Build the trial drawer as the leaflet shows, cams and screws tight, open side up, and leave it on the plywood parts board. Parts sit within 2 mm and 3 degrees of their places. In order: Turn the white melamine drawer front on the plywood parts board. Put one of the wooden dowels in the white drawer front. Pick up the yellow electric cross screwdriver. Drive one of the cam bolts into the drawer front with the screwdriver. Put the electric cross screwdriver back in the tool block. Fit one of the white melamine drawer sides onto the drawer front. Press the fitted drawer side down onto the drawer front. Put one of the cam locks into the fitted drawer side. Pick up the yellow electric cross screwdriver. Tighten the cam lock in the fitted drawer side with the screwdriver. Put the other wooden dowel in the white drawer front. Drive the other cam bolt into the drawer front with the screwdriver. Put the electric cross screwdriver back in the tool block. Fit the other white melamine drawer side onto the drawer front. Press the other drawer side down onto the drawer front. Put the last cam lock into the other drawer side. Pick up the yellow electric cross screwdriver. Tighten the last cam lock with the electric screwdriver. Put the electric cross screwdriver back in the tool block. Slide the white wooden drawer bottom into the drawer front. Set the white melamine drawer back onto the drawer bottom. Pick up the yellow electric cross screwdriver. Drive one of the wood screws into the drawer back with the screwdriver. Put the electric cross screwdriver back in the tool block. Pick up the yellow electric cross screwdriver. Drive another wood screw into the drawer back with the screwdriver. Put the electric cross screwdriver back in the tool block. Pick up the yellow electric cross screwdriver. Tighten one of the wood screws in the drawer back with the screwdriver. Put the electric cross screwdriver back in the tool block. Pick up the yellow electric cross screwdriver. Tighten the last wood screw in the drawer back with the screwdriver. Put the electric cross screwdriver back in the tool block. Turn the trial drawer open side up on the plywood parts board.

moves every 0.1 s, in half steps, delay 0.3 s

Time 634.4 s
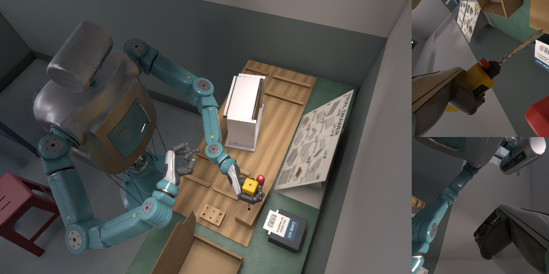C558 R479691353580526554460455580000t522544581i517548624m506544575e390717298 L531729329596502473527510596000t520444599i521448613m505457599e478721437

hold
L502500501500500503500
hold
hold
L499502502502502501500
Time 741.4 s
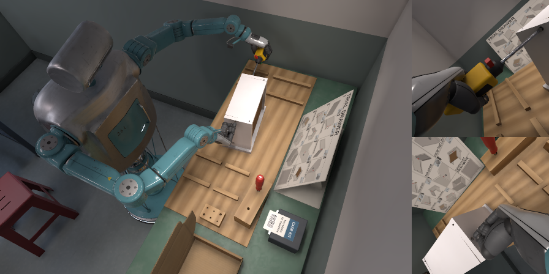C558 R510739407550520584520592467000t521544580i517547624m506544574e426705328 L551747505530594484411534532000t520458620i523449615m506461602e446719534

hold
R502500511 L499498494
R502500511 L499498492
R502500514 L498498489
R504500515i499505502 L498498489
R504498518 L498498489
Ri499506502 L497498488
R503498520501498498500i499507502
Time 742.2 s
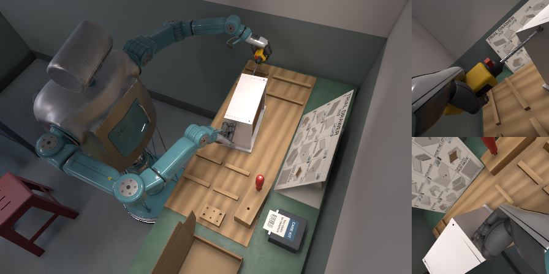C558 R510739407550520584520592466000t521544580i518546624m506544574e426705328 L551747505530594484411534531000t520458620i523449615m506460602e446719534

Ri499506502
Ri499507502
hold
hold
R502500518
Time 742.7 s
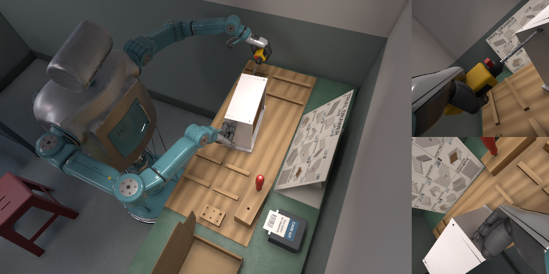C558 R510739406550520584520592466000t521544580i517547624m506544574e426705328 L551748505529594484411533531000t520458620i523449615m506461602e446719534

Ri499508502 L498496486
hold
hold
Ri498509503
hold
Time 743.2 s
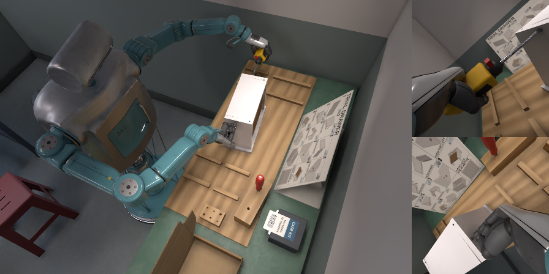C558 R510739406550520584520592466000t521544580i517547624m506544574e426705328 L551748505529594484411533531000t520458620i523449615m506460602e446719534

hold
Ri499507502
hold
hold
hold
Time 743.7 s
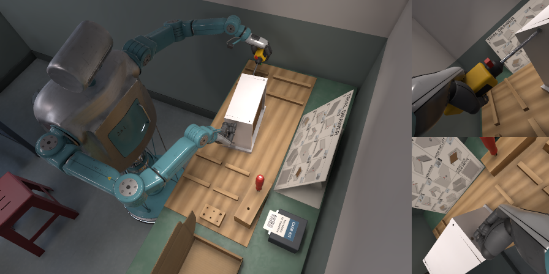C558 R510739406550520584520592466000t521544580i517548624m506544574e426705328 L551748504529594483411533531000t520458620i523449615m506460602e446719534

hold
hold
hold
hold
hold
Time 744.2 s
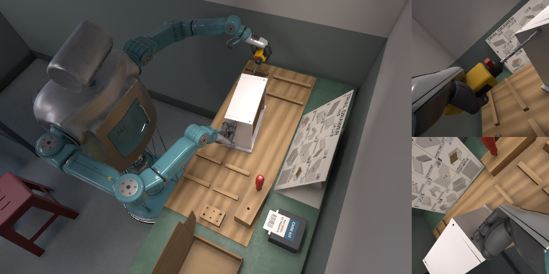C558 R510739406550520584520592466000t521544580i517548624m506544574e426705328 L551747504529594484411533531000t520458620i523449615m506461602e446719534

R503500520 L497498488
hold
R504500522 L498498486
L498496486
hold
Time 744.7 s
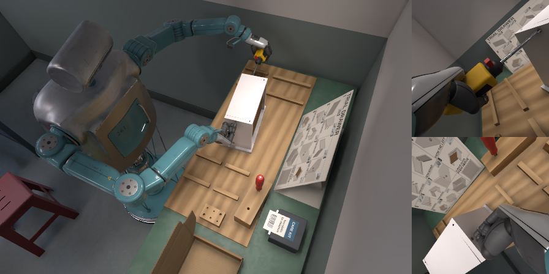C558 R510739406550520584520592466000t521544580i517547624m506544574e426705328 L551748504529594484411533531000t519458620i523449615m506461602e446719534

hold
hold
R502500518i499508502 L498496489
R500500517 L499494492
R501500516i498508502
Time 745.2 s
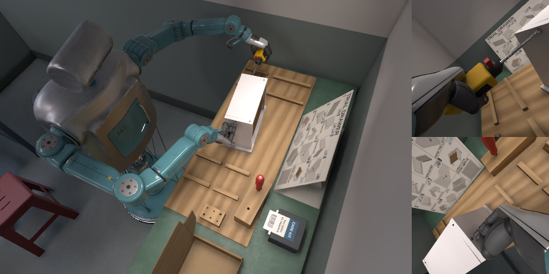C558 R510739406550520584520592466000t521544580i517547624m506544574e426705328 L551748504529594484411533531000t519458620i523449615m506461602e446718534

R500500514
Ri499506502
Ri499505502 L499496492
Ri499503501
Ri499502501
Ri500501500
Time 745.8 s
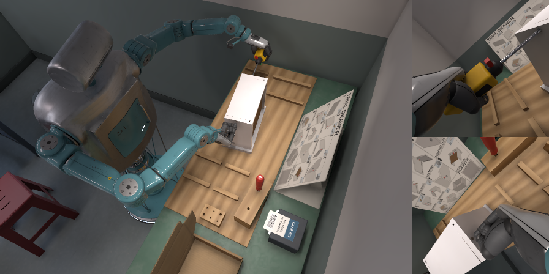C558 R510739406550520584520592466000t521544580i517548624m506544574e426705328 L551747504529594484411533531000t520458620i523449615m506461602e446718534

R502500518i500501500 L495498489
R502500521i500499500 L495498487
R503498524 L496498485
R504496525 L497496483
Ri500497499
Ri500498499
Ri500499499
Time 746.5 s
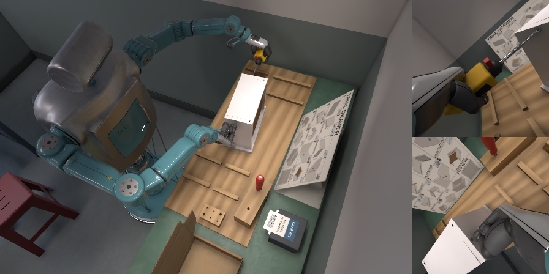C558 R510739406551521584520592466000t521544580i518545623m506544574e426705328 L551748504529594484411533531000t519458620i523449615m506461602e446719534

R501494526i500500499
R499494522i500501500 L497494488
R497492518i500502500 L497494490
Ri499503501 L497492493
R498496516i500497499 L497494493503500495500
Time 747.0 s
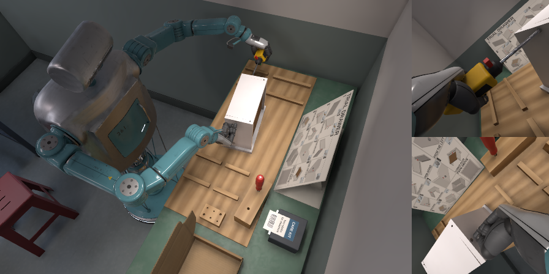C558 R510740406551521584519592465000t521544580i518544623m506544574e426705329 L551748504528594483411532531000t519458620i523449615m506461602e446718534

Ri500500501
Ri501494498
R498496516i501496498
Ri501494497
Ri501494497
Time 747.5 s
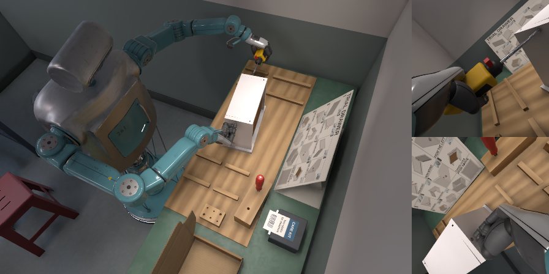C558 R510739406550520584520592466000t521544580i518546623m506544574e426705328 L551748504529594484411533532000t520458620i523449615m506461602e446719534

R500494520i501495498 L495496489
R503494524i501495498 L495498487
R502492528i501494498 L496498482
Ri501493497 L496498482
R502490531i501493497 L496496482
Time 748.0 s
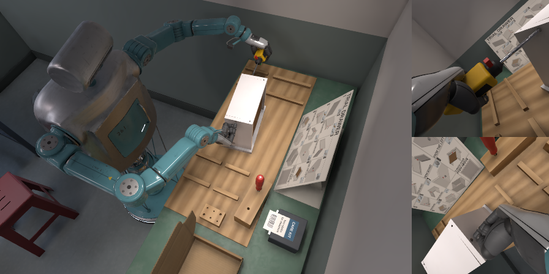C558 R510740406550521584519592466000t521544580i518544623m506544574e426705328 L551748504529594484411533532000t519458620i523449615m506461602e446719534

Ri501494497
Ri501495497
L494494484
Ri501496498 Li495516490
Li495516489
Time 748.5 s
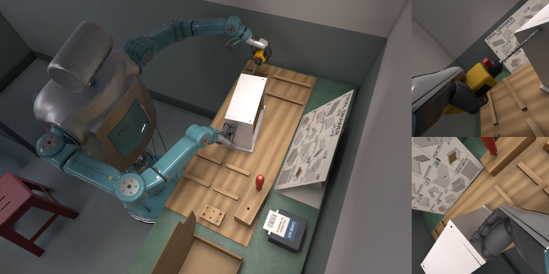C558 R511740406551521584519592465000t521544580i518542622m506544574e426705329 L551748504528594483411532532000t519458620i523449615m506461602e446719534

R499488526 L497494488i494516488
R497490522 L499492492
R498490520 L499492494i494516488
R498492516 L498494496i493516487
hold
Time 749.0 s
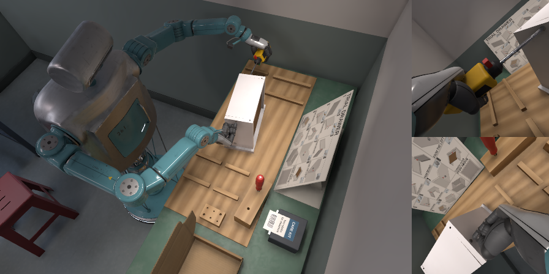C558 R510740406550521584519592466000t521544580i519541622m506544574e426706329 L551748504528594483411532533000t519458620i523450615m506461601e446718534

hold
hold
R498494513 L495496497501496498500
R497494510 L493494500503494500500
R498494506497496500500 L492494501503492500500
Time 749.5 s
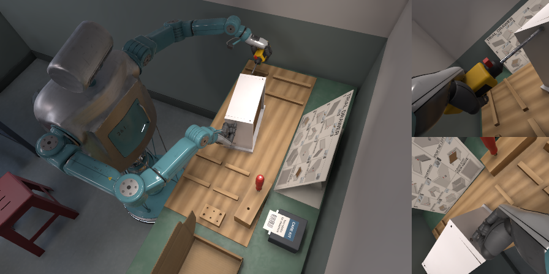C558 R510740406550520584520592466000t521544580i519541622m506544574e426706328 L551748504529594484411533532000t519458620i523450614m506461601e446719534

R502494501493496503500i500497498 L492494501503492500500
R505496496490496503500 L493496503503492500500
R507498493488494503500 L493496503502492501500
R507498493490496503500i499502501 L495496504
R505498493493498503500i498507504 L498498503500496500500
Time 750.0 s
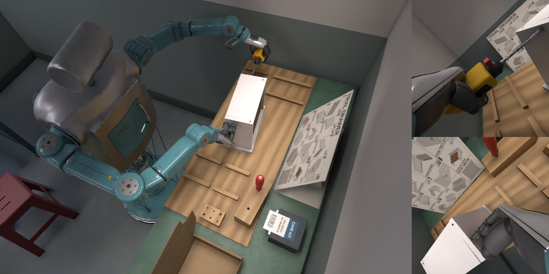C558 R510739406548523584520591464000t521544580i519538620m506544574e426704329 L549747505529595487409532527000t520458620i524450614m506461601e445719534

R502500497496498502500i498508504 L499498502
Ri499506503
R500500500i499503501
hold
hold
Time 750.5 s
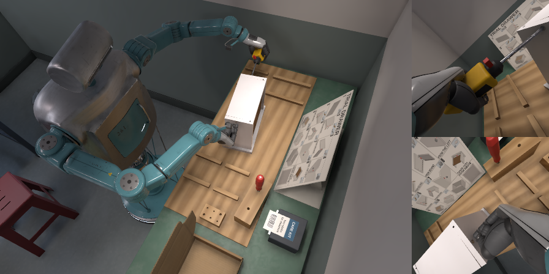C558 R512739405545530584519589458000t521544580i518546624m506544574e428702331 L549747505530595489408532525000t520458620i524450614m506461601e443720535

hold
R495500504500502500500
R491498509 L501496498502500501500
R495498511 L502498497
R500500510 L501500496
R503502510 L500502493
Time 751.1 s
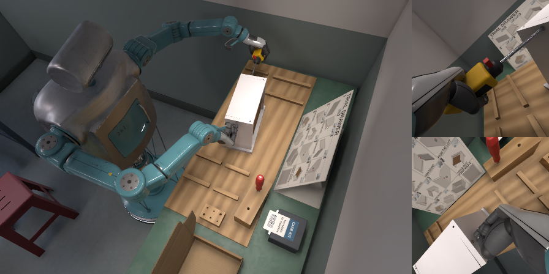C558 R511739405545530584518589458000t521544580i517548625m506544574e428702331 L549747505530595489408532525000t520458620i524450614m506461601e443720535

R505502513 L500502490
R504502518i500501500 L499502487500500500500e500494503
R507502522 L499502484
R506502526501498498500 L497502483
R505500531i500501500 L497500480
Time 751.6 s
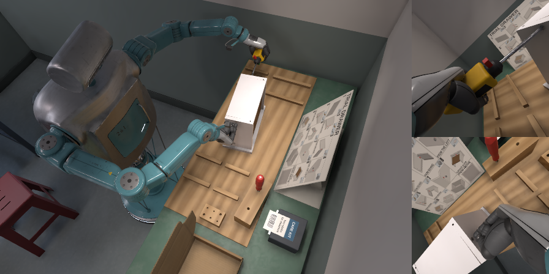C558 R511739406546531583518589457000t521544580i517547624m506544574e428702331 L549748505529595489408531525000t519458620i524450614m506461601e444720535

R504500532i500502501
L497498480
Ri499504502
R503498534i499502501
Ri499503501
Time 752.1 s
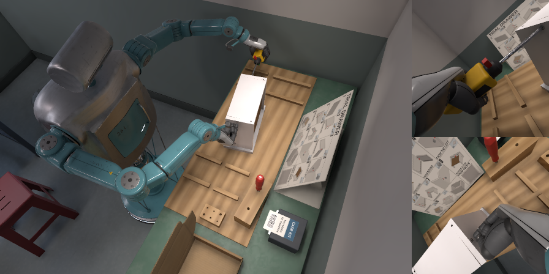C558 R512740406547531582517588456000t521544580i518545623m506544574e428702332 L549749505527595487408530525000t519458620i524450614m506461601e444718535

Ri499506502
R501500530 L498494486
R500500524i499505502 L498492489
R498500520i499506502 L497492490
R496500517i499506502 L496494495
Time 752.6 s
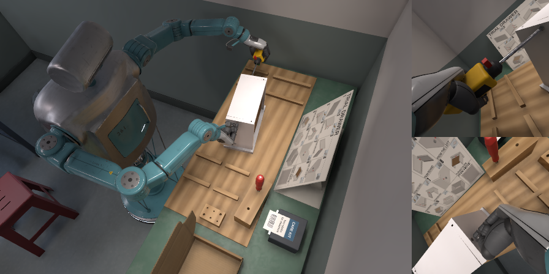C558 R512739406548531582517588457000t521544580i518545624m506544574e429702332 L549749504527595486408529525000t519458620i524450614m506461601e445718535

hold
Ri499505501
hold
hold
R500502517i499506501 L498498489
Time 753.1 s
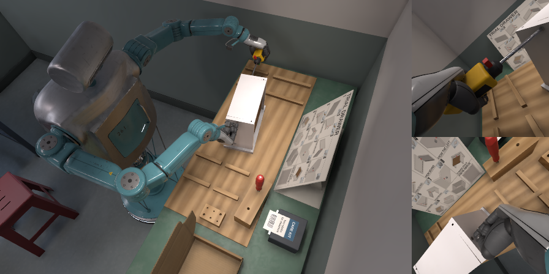C558 R511739406547530583518589457000t521544580i517548625m506544574e428702331 L549748505528595488408530525000t519458620i524450614m506461601e444719535

R501502523 L498500486
R503502527i499506502 L497500483
R503504530 L497502480
R505504531i498507502 L498500479
R506504533
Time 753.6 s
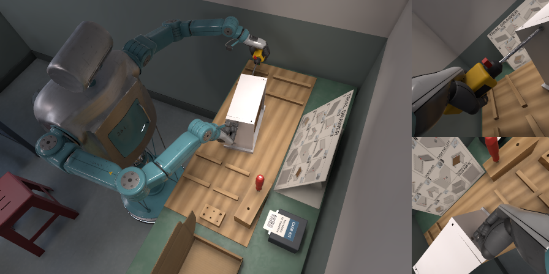C558 R512739406547531583518588457000t521544580i517547624m506544574e428702332 L549748505528595488408531525000t519458620i524450614m506461601e444719535

hold
L497498480
hold
hold
hold
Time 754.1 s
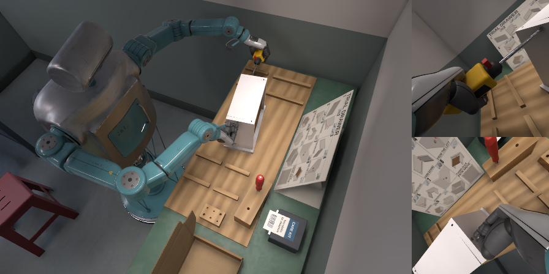C558 R512739406548531582517588456000t521544580i517547624m506544574e429702332 L549749504527595486408529525000t518458620i524450614m506461601e445718535

Ri498508502
hold
R503502534
R502502528i498509502 L498496486
R498502523 L498494489
R496502519i498510503 L497492493
R497502515 L496492495
R497502515
Ri499506501
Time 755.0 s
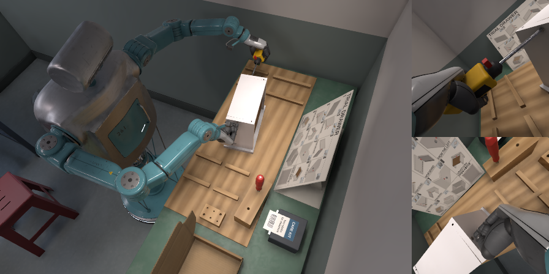C558 R512739406547531583518588457000t521544580i517548624m506544574e428702332 L549748504527595486408529525000t519458620i524450614m506461601e445718535

Ri499504501
Ri499502501
R498502513
R497500510 L498496496
R495500507i499504501 L498494499
R497500500i499502501 L502494501
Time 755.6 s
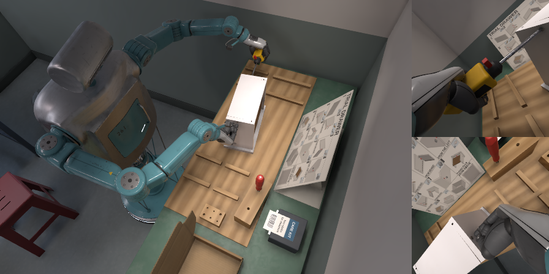C558 R511739406547531583518588457000t521544580i517552626m506544574e428702332 L549748505528595488408530525000t519458620i524450614m506461601e444719535

R499500494i499500500 L504494505
R499500487i500499500 L506496509
R496500485i501495499 L507498517
R490500476i501495499 L510498527500498500500
R489500467 L512498535
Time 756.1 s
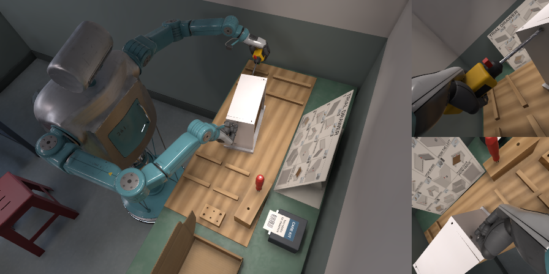C558 R511739406546530584519589458000t521544580i516554626m506544574e428702331 L549747505529595489409531526000t519457620i524450614m506461601e444719535

R492500477 L507498525
R497500490 L503498510
hold
hold
R477478477517510514500
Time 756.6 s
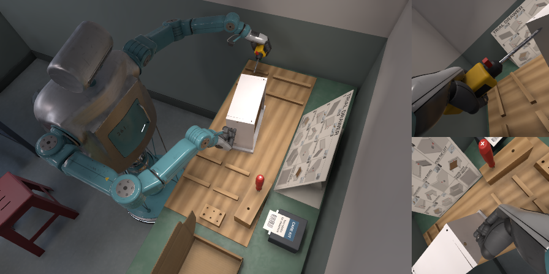C558 R509739400546530584519589458000t521544580i517547624m506544574e425702326 L551747512530595489408531525000t520457620i524450614m506461601e445718535

R455456453535518530500
R443446439543520536500e453494432
R443446442543520536500 L497492493498500499500
R446444444543520536500 L493468461484498491500
R450446450542520537500 L487438425470498483500
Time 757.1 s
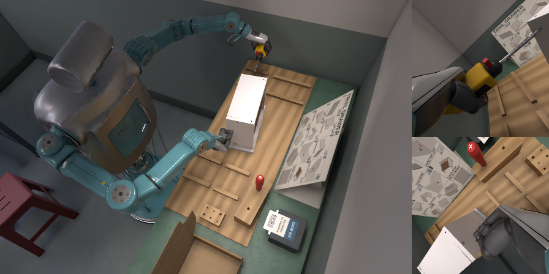C558 R505734395549525584507595468000t521544580i518547624m506544574e422702320 L552747512530595489408531525000t520457620i524450614m506461601e445718535

R465450460541520539500 L483422407462496480500e483530493
R483454473541520539500 L484422405461496479500e488530489
R504458488540518541500 L486426406461496479500
R518462498540518541500 L485428404463498479500
R525462503539518542500 L483430400470498481500
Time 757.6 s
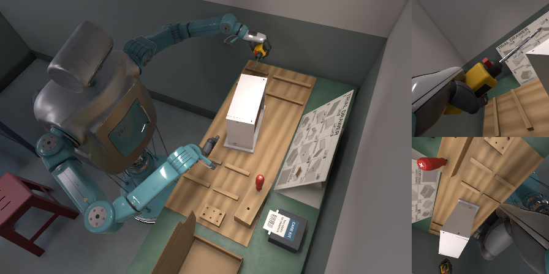C558 R492720381559511580472596508000t521544580i518547624m506544574e410701306 L550736498539588473412544516000t520457620i524450614m506461601e443723534

R524462505537518541500 L481434396478500482500
R522462503538518540500 L480446387501504488500
R522462501538518540500 L477460380526508494500
R510468493537516538500 L476470382541510497500
R497470483533516536500 L477480390546510498500e584454464
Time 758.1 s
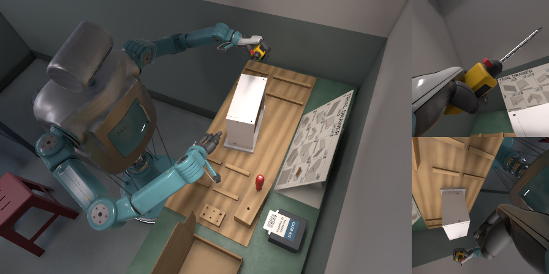C558 R497709380569509572444569546000t521544580i518547624m506544574e413701310 L546717471555568452422562499000t520457620i524450614m506461601e445733526

R482474470532516535500 L478482393547508499500e590492419
R470474456533516536500 L475480384550510499500e594510378
R460476447537516538500 L469478375551512494500e587496368
R453478442538516540500 L463484373551512487500e571484376
R450474442538518540500 L456490375548512478500e551484387
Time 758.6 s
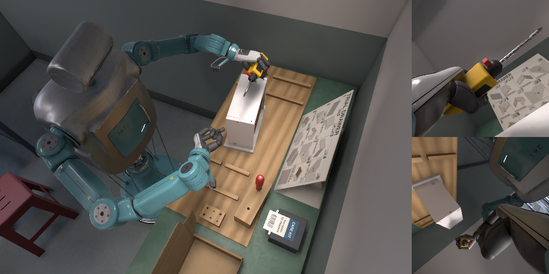C558 R498700377576513564436528571000t521544580i518547624m506544574e413703310 L541710441554579473424560525000t520457620i524450614m506461601e466727515

R450474442538518540500 L451498376545514468500e533490396
R453474445537516538500 L447504378543516464500e519494401
R458478448533514536500 L448510380541516463500e513494403
R471484462526510526500 L461516379540520462500e504494415
R486492482513506512500 L478522379535526461500e499496433
